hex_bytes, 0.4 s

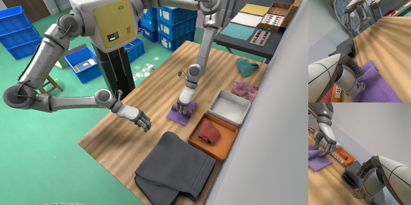R -100 677 403, 35 92 -17, 83 -39 -41, 40, tips 14 23 134, 25 79 135, 7 79 135, -11 79 132. L 112 752 552, 0 100 0, 50 0 87, 20, tips 16 -33 134, 25 -69 135, 6 -69 135, -12 -69 131. Base. Camera 1601, -5 78 63, 100 7 0

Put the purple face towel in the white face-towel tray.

8058027FF8008008009CA8008008008008008008008008008008008007FB80B7F77FA8067FCBD98048128047FF7DB8048017DB8017FF7D6800800800800
